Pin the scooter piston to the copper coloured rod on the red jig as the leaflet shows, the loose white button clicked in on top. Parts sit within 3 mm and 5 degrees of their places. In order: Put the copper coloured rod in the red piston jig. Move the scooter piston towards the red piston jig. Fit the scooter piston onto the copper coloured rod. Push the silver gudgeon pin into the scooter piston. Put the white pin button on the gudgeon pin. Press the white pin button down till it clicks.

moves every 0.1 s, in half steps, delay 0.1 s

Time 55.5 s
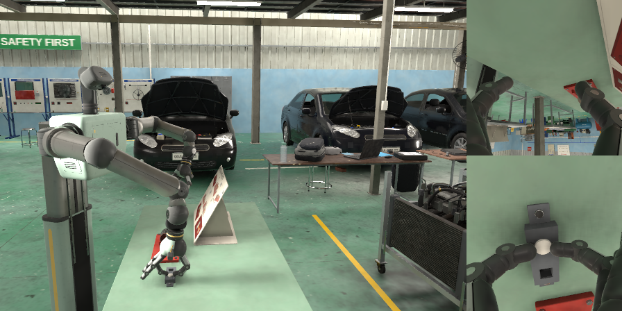C511 R445665553486599498402486489013t500483628i523591638m500514630r477591638e394552541 L428637725479584450586492450073t500546645i523401632m500455647r477400632e381555797

R496486502i500499500r500499500
R495472510t500503499i500499500m500495498r500499500
R492456525i500497502r500497502
R487440545i500495503r500495503
R482432563r500495503
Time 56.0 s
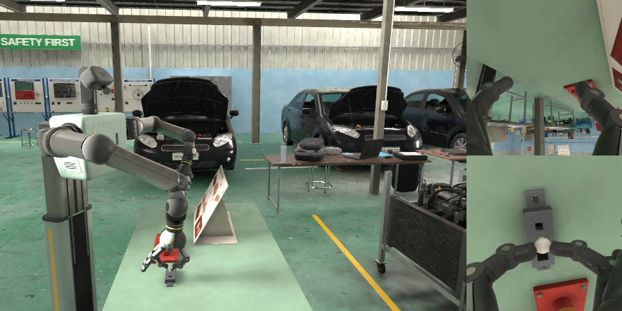C511 R445658557487599498402486489013t500483628i523588640m500513630r477588640e393549540 L428637725479584450586492450073t500546645i523401632m500455647r477400632e381555797

R478442584
R475460596
R473478606i500498501r500498501
R474492608e531496538
R472498612e535494546
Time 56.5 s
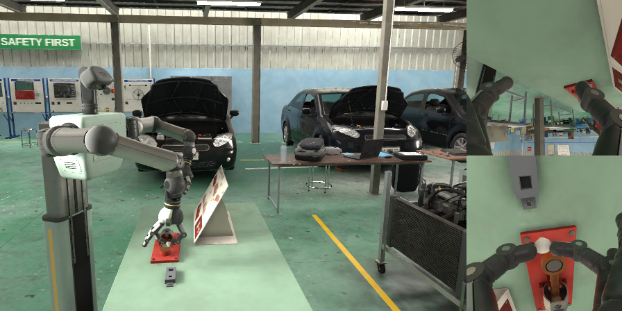C511 R439647582487599498402486489013t500483628i523584642m500513631r477584642e395542543 L428637725479584450586492450073t500546645i523401632m500455647r477400632e381555797

R472500614e540488559
R470500614e541492565
R472500610502498500500
R473504602
R478506586
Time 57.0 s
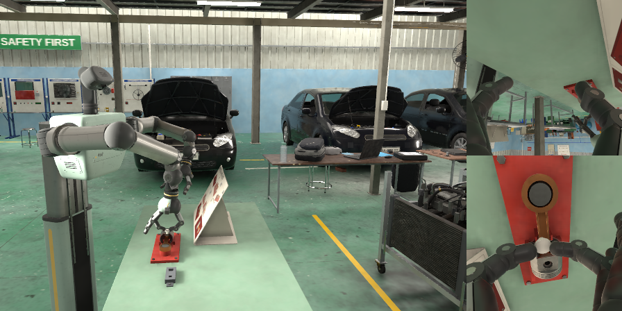C511 R432647613486599498402486488013t500483628i523583643m500513631r477583643e405541558 L428637725479584450586492450073t500546645i523401632m500455647r477400632e381555797

R484508557
R490506529
R495504512
hold
hold
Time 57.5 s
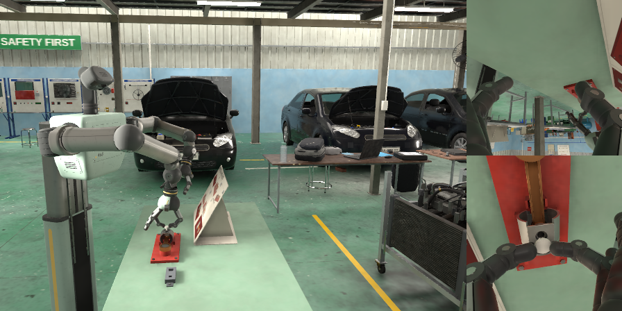C511 R429649625486599498402486488013t500483628i523583643m500513631r477583643e409544567 L428637725479584450586492450073t500546645i523401632m500455647r477400632e381555797

hold
R496502498500500502500t500504499i500498501m500492496r500498501
R496506498500500504500i500497501r500497501
R496510498i500497502m500491496
R496512498502500502500t500505498i500497501r500497501
R498512496i500497501r500498501
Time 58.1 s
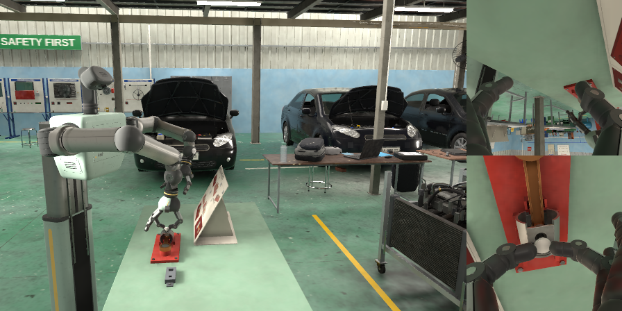C511 R429651625484599499402484488012t500483629i523581644m500513631r477580644e410546567 L428637725479584450586492450073t500546645i523401632m500455647r477400632e381555797

R498510496r500498501
R498508498
R498506500t500504498m500493496
Rt500501500m500498499r500501500
Rt500499500m500501500
